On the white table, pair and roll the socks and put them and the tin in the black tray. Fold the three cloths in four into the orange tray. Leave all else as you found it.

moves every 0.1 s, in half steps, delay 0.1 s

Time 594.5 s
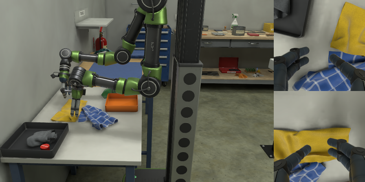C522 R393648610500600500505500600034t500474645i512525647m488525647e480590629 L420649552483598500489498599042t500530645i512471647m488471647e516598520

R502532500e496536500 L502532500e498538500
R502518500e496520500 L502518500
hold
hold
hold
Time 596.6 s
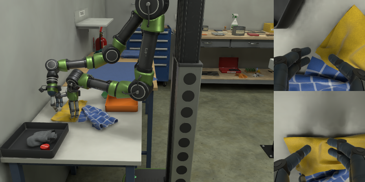C522 R385658583512599504505496600034t500474645i512525647m488525647e463585618 L412658564495600495453502588036t500527646i512474646m488474646e506603523

R501514440 L485516536
R503514450 L487516532
R503510464 L490510524
R502504478 L496506514
R502500490
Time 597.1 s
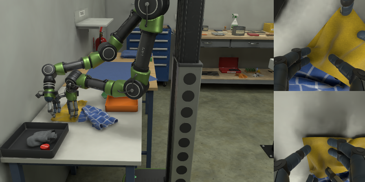C522 R385661572513599504505496600034t500474645i512525647m488525647e459581612 L409661571496600495449502586036t500527646i512474646m488474646e501603526

L500500502500500500500
hold
hold
R502500500 L502500500
R502502500 L502502502
R504506500 L502506502
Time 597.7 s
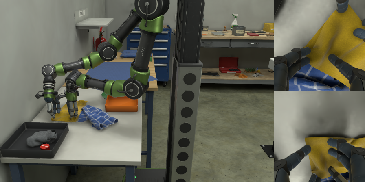C522 R385662571513599503505496600034t500474645i512525647m488525647e458580612 L409661571496600495449502586036t500527646i512474646m488474646e501602526

R506508502 L504510502
R506512502 L504514500
R506512502 L504514500
R504510500 L502510500
R504504500 L502506500
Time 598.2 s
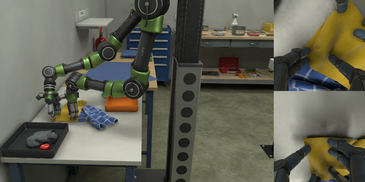C522 R386664572513599503505496600034t500474645i512525647m488525647e458580612 L409664571496600495449503586036t500527646i512474646m488474646e501602527

hold
hold
L502500502
hold
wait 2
R502502500 L502500500
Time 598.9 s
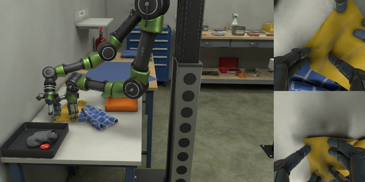C522 R386664572513599503505496600034t500474645i512525647m488525647e458580612 L409665571496600495449502586036t500527646i512474646m488474646e501602527

R504506500 L502506500
R504510500 L502510498
R504512500 L500514498
R502512502 L500512498
R502510502
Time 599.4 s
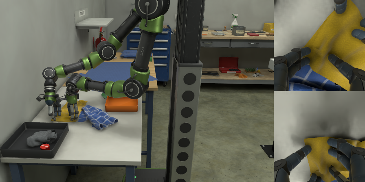C522 R386666571512599503505496600033t500475645i512525647m488525647e457579611 L409666571496600495449502586036t500527645i512474646m488474646e501602527

R502506502t500498501 L502508498
Lm500501501
hold
Rt500497501
hold
hold
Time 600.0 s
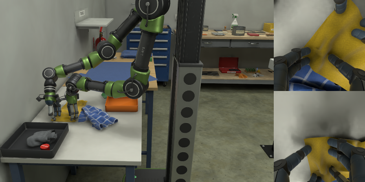C522 R386666571512599503505497600033t500475645i512525647m488525647e457578611 L409666571496600495449502586036t500527645i512474646m488474647e500602527

Rt500503501i500495500m500495500 L502508500t500495500i500505500m500505500
R504504502 L502506500
Rt500504501i500495500m500495500 Lm500505500
Rt500504500i500495500m500495500 Lt500495500i500505500m500505500
R504506504t500505500i500495500m500495500 Lm500504500
Rt500505500i500495500m500495500 Lt500496500i500504500m500504500
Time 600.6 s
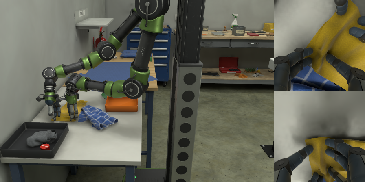C522 R386666571512599503505497600021t500480645i512519647m488518647e457579611 L409666571496600495449502586023t500521645i512480646m488480646e500602527

Rt500504500i500495500m500495500 L504508498t500496500i500505500m500504500
Rt500504500i500495500m500495500 Lt500496500m500504500
R504504502t500504500i500495500m500495500 Lt500496500i500505500
Rt500504500i500495500m500495500 Lt500496500i500505500m500503501
Rt500504501i500495500m500495500 Lt500496500i500505500m500503501
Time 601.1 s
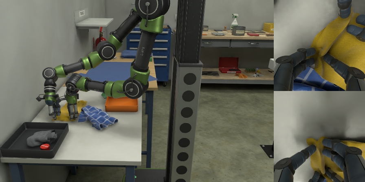C522 R386666571512599503505496600009t500486645i512513647m488511647e457579611 L409666571496600495449502586013t500516645i512486647m488485646e500602527

R504506502t500504501i500495500m500495500 Lt500496500i500505500m500503501
Rt500504500i500495500m500495500 Lt500496500i500505500m500504500
Rt500505500i500494500m500495500 L504506500t500495500i500506500m500504500
Rt500505500i500494500m500494500 Lt500497500i500506500m500504501
R502504502t500501500i500494500m500494500 L504508500t500501500i500506500m500504501
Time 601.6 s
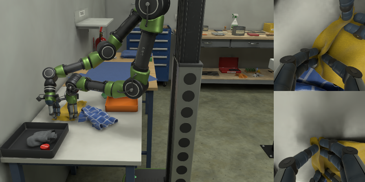C522 R386666571512599503505496600000t500490646i512509647m488506647e457579611 L409666571496600495449502586006t500513646i512490647m488490646e500602527

Rt500506498i500495498m500494498 Li500507499m500505500
Rt500515493i500488495m500488494 Li500508499m500505500
Rt500522488i500483491m500483490 L504508500t500499500i500508499m500505500
Rt500524487i500482491m500481490 Li500502499m500505500
L504506500t500498499i500503498m500501499
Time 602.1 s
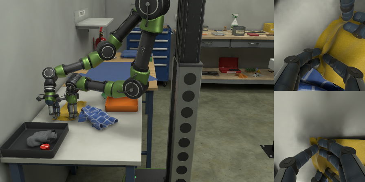C522 R386666571513599503505496600000t500491646i512506647m488505647e457579611 L409665571496600495449502586003t500516646i512495648m488496647e500602527

Lt500489496i500509496m500506497
R504506502 Lt500482492i500515493m500512494
L504506500t500477489i500518491m500516492
Lt500480490
R504504502 L504506500
hold
L504508500
R504506502
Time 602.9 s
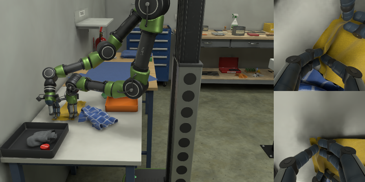C522 R386666571512599503505496600000t500491646i512506647m488505647e457579611 L409666571496600495449502586000t500511644i512499646m488497646e500602527

L504506500
hold
hold
L504508500
hold
hold
L504506500
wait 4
R504504502
R504502504 L504504500
R504496506 L506496502
R502488508 L506490504
R502478510 L508480508
R502470510t500522488 L508472510500500502500
R504468512 L508468510500502506500
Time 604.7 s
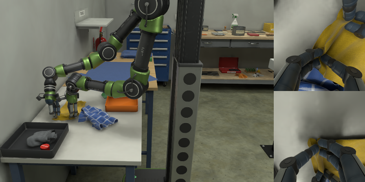C522 R386664572513599503505496600000t500492645i512506647m488504647e459580612 L409664572496600495449502586000t500511644i512499646m488498646e501602527

R502466512 L506466510502506510500
R502468514 L506468512504512514500
R500468514 L506470512504516518500
R500472514 L506474512504518518500
R500476512 L506476510504516518500
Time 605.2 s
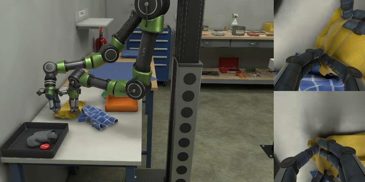C522 R386657575513599503505496600000t500492645i512506647m488504647e462584614 L410657574487599497455496589000t500511644i512499646m488498646e505603525

R502484508 L506484508
R502490504 L506490504502506508500
hold
hold
R500498500
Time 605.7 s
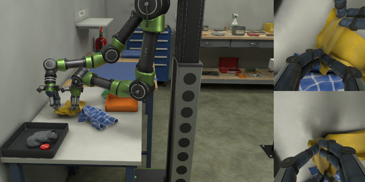C522 R386654576513599503505496600000t500493645i512506647m488504647e463584615 L411655576480598500461492592000t500511644i512499646m488498646e508604524

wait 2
R502498502 L502498502
R502496506 L502496506
R502492512498500502500 L504492512498502500500
R502488520 L504488520498504502500
R502482530496498502500 L504482530498506504500
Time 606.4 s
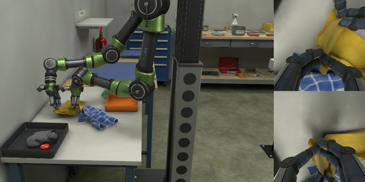C522 R386654578512599503505496600000t500493645i512506647m488504647e463585615 L411654577479598500462492592000t500511644i512500646m488498646e508604524

R503480536496496500500 L505480536500506504500
R503478542496496500500 L505478540500508504500
R503478542 L503478542
R503478542498498500500 L503478544498506502500
R503478542498498500500 L505478542498504502500
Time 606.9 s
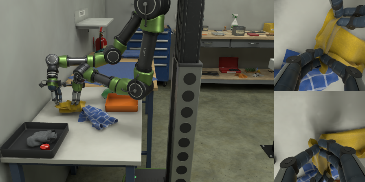C522 R387649586512599501503499600000t500493645i512506647m488504647e466587620 L411649585477597500467492594000t500511644i512500646m488498646e505603527

R505480542 L505480542
R505482544 L505480542
R505482542 L505482544500502500500
R503484544 L505484544
R503490542 L505490544
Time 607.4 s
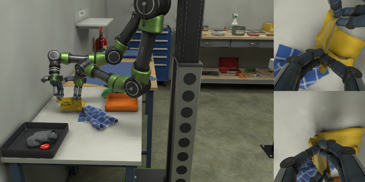C522 R387646595512599500502500600000t500493645i512506647m488504647e467588623 L411646594476597500468492594000t500511644i512500646m488498646e503602529

R503498542 L505498540
R505508540500500500500 L507508540
R505516538 L505514538
R505522538 L505520538
R505524536 L505524538
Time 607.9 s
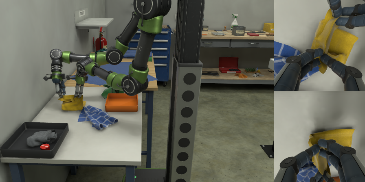C522 R388647603512599500502500600000t500493645i512506647m488504647e468589627 L412647602476597500468492595000t500511644i512500646m488498646e499601533

R503524536 L507526538
R505526536 L507526536
R505528534 L507528534
R505530534 L507528534
R505530532 L505530534
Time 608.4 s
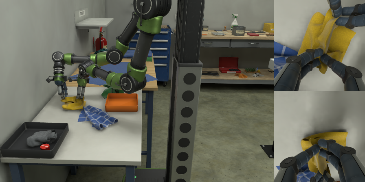C522 R388653611512599500502500600000t500493645i512506647m488504647e468590630 L412653610476597500468492595000t500511644i512500646m488498646e497600537

R503528534 L505530532
R505528534 L507530532
R503528532 L505528532
R504526528 L504526528
R502522524 L504522524
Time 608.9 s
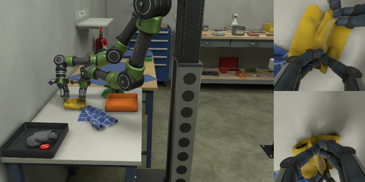C522 R389659619512599500502500600000t500493645i512506647m488504647e468589632 L413659618476597500468493595000t500511644i512500646m488498646e494599541

R502514516 L504516518
R502508510
hold
L504500500
hold
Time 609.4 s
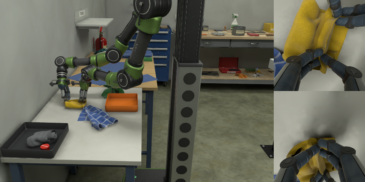C522 R389662622512599500502500600000t500493645i512506647m488504647e467589634 L413662621476597500468492595000t500511644i512500646m488498646e493598544

hold
R502498500t500517491i500487493m500486492 L502500502t500485492i500511494m500510494
R502498504t500501497i500502498m500502497 Lt500498498i500495499m500495499
R502498506t500483500i500518500m500519499 L502498504t500514501i500477501m500479501
R500498506t500476501i500521500m500524500 L502498506t500520502i500472501m500475502
R502498504t500476502i500523501m500525501 L500498506t500521502i500476501m500475501
R502498504t500487501i500513501m500514501 L500498506t500511501i500486500m500486500
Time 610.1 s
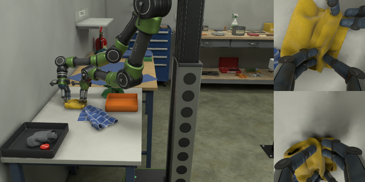C522 R389662623512599500502500600028t500476645i512521646m488521646e467589634 L413662622476597500468492595028t500524645i512479647m488479647e492597545

R502498504t500496500i500506500m500505500 L500498506i500494500m500494500
R502498506 L500498506
R502498506 L500498504
R502498506 L500498504
R502498506 L500498504
